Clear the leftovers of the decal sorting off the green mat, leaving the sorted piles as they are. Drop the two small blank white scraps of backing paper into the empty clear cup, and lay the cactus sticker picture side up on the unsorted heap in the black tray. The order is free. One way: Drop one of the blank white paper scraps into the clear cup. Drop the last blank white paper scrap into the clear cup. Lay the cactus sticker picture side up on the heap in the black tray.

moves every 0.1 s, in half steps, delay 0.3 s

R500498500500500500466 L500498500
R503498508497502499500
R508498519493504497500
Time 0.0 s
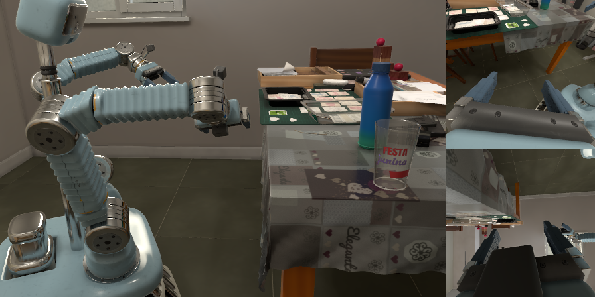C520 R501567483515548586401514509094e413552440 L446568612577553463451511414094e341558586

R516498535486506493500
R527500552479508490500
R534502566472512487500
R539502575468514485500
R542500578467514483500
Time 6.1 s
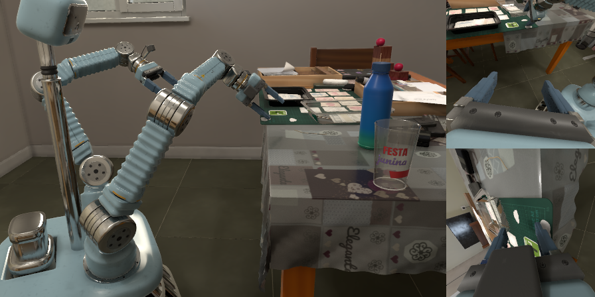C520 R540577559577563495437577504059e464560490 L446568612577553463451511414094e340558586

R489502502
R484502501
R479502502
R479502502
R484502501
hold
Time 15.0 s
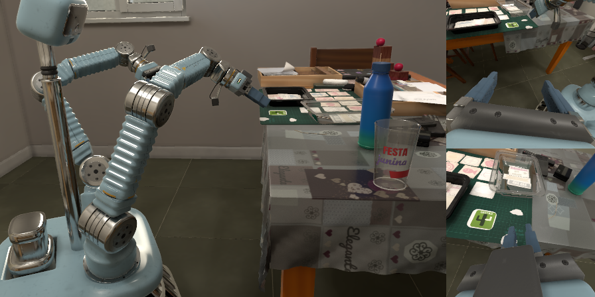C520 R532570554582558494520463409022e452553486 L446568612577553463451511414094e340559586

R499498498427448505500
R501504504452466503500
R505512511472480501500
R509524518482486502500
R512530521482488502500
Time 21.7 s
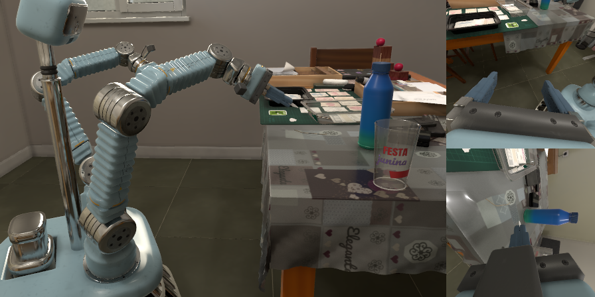C520 R547559507585552490552415493000e442550458 L446568612577553463451511414094e341558586

R541470394499504506500
R542470396499506503500
R542470396500506500500
R543470398499506498500
R545468397498506494500
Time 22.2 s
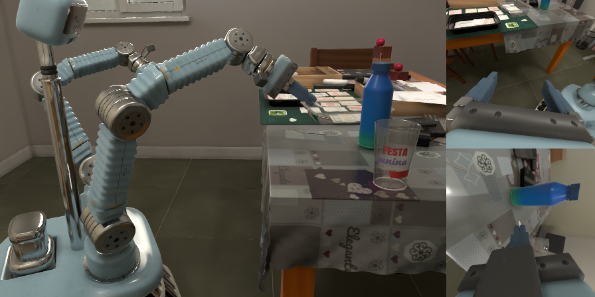C520 R556553483581557487557418491000e443550456 L446568612577553463451511414094e340558586

R547470397497506492500
R545470397499506491500
R547472397499506491500
R546478405499506491500
R542488415498504494500
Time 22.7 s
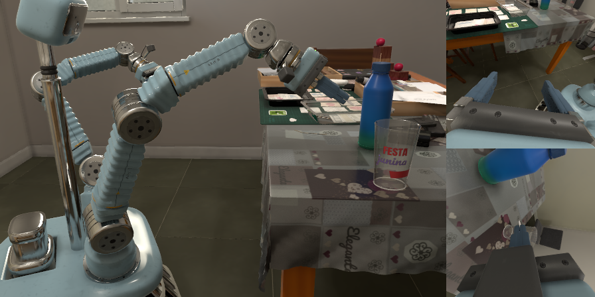C520 R568546457582555482554416489000e450553456 L446568612577553463451511414094e340558586

R538502430498504494500
R531514446
R525518462
R518518473
R510510486
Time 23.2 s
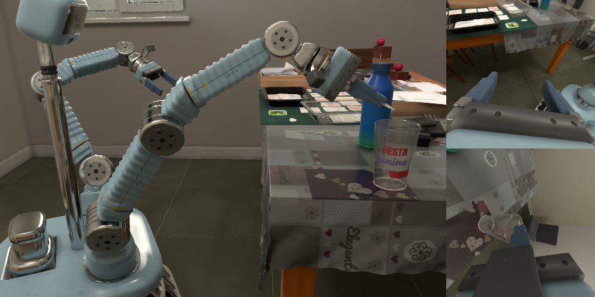C520 R579544436584550479549414487000e464560456 L446568612577553463451511414094e340558586

R501502494
hold
hold
hold
hold
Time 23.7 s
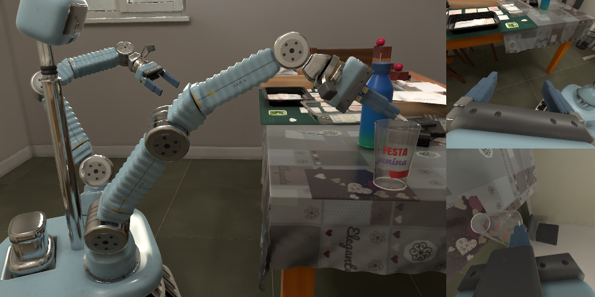C520 R583548432584550479548413487000e468562454 L446568612577553463451511414094e340558586

hold
R498496504
hold
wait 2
R497496499500500500522
hold
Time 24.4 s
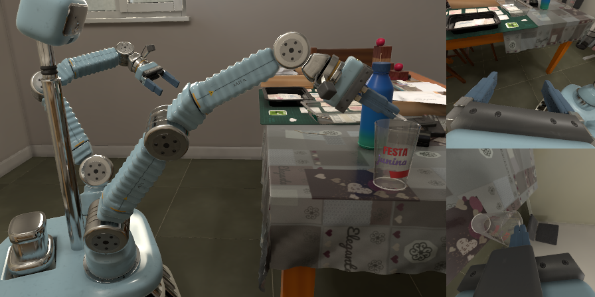C520 R583548432584550478548413487000e467562455 L446568612577553463451511414094e340558586

hold
hold
hold
hold
hold
hold
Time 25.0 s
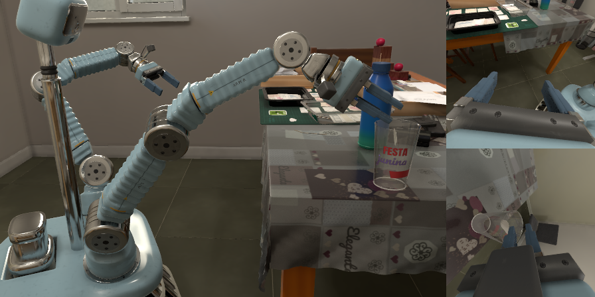C520 R583548432584550478548413487022e467562455 L446568612577553463451511414094e340558586

hold
hold
hold
hold
R490482507
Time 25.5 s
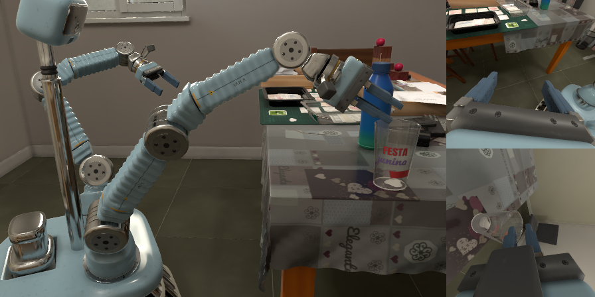C520 R583548432584550478548413487022e467562455 L446568612577553463451511414094e340558586

R479470516500500500494
R464466540499498503500
R454474564501496504500
R447494587502496506500
R449514601502496506500
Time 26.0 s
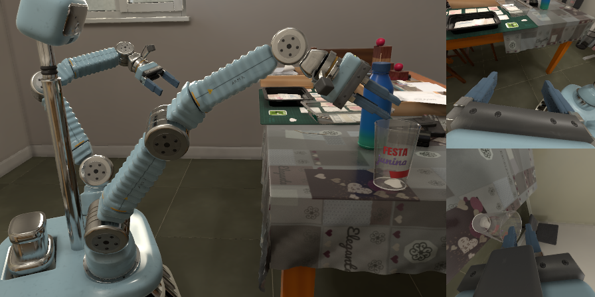C520 R581545434584550478548413487019e467562455 L446568612577553463451511414094e340558586

R450526607502494506500
R453528607503494508500
R455528606503494508500
R456528608501494509500
R459528608502494506500
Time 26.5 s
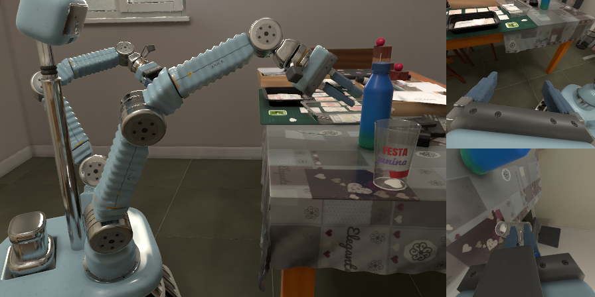C520 R568546457582554482553416489016e450553456 L446568612577553463451511414094e340558586

R464530610502494506500
R470530611501494504500
R474532613501494504500
R477530611
R482532610501496502500
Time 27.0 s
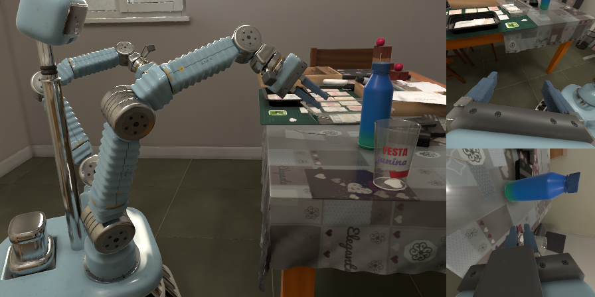C520 R558554485580559487558419491016e446551458 L446568612577553463451511414094e341558586

R485532613503494501500
R489534610502494499500
R493534613
R497532612499496498500
R500534613499494498500
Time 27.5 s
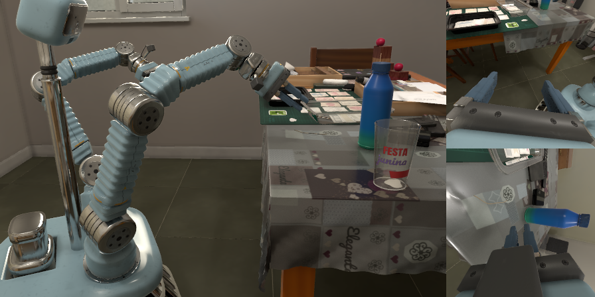C520 R553562510579560490559420493016e449551466 L446568612577553463451511414094e340558586

R499534608501494497500
R499532604501496497500
R498526595501496497500
R500520572
R501512545501498497500
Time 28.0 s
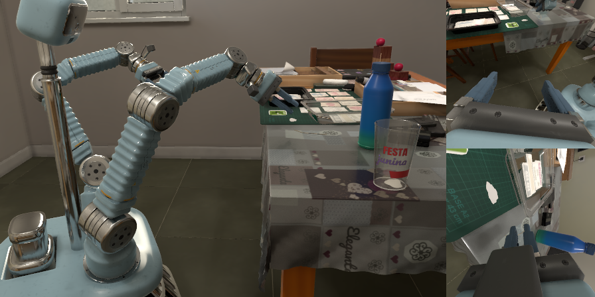C520 R552571539581559493559419495016e456554481 L446568612577553463451511414094e340558586

R500506522
hold
hold
R499496498
hold
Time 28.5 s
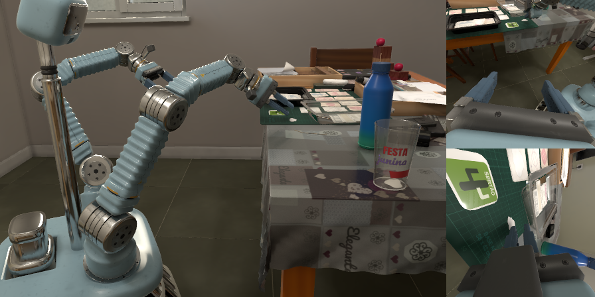C520 R551576555582557494557418496016e459558493 L446568612577553463451511414094e340558586

R508498497
R522502497
R531506496
R534510497
R527514497
R515516497
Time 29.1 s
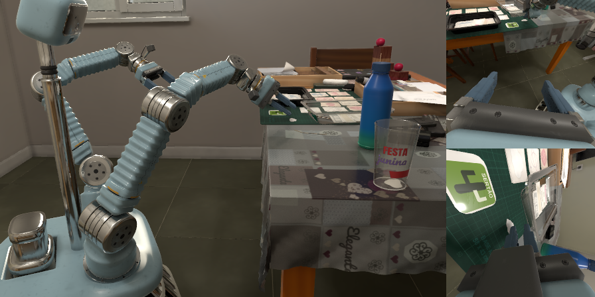C520 R554577555582557494557418496016e460558494 L446568612577553463451511414094e340558586

R497512499
R483506499
R469500501
R461500502
R459500503
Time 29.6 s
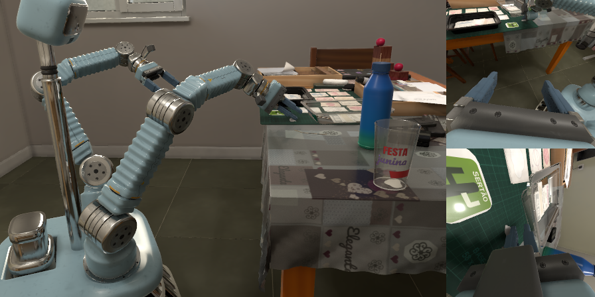C520 R558581555582557494557418496015e463560495 L446568612577553463451511414094e340558586

R459500503
R459500503
R458498501
R458498501
R459498503
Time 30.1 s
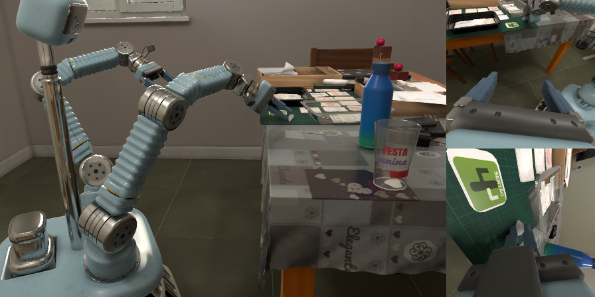C520 R550581556582557494556418496015e459557493 L446568612577553463451511414094e340558586

R463500503
R465498501
R472498501
hold
hold
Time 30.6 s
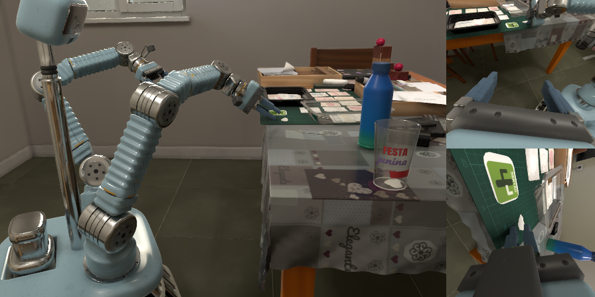C520 R540581557582557494557418496015e455554490 L446568612577553463451511414094e340558586

hold
hold
hold
R501488497
R508478497
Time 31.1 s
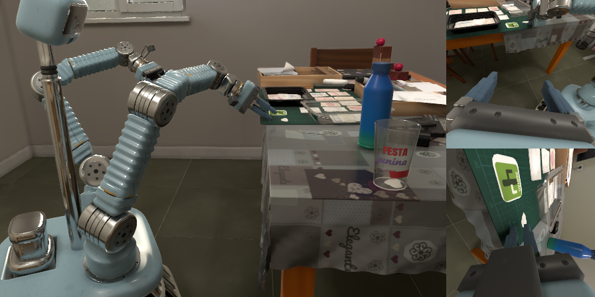C520 R538581557582557494557418496016e453554489 L446568612577553463451511414094e340558586

R527478494
R546486494
R558494493
R553498494
R539504494
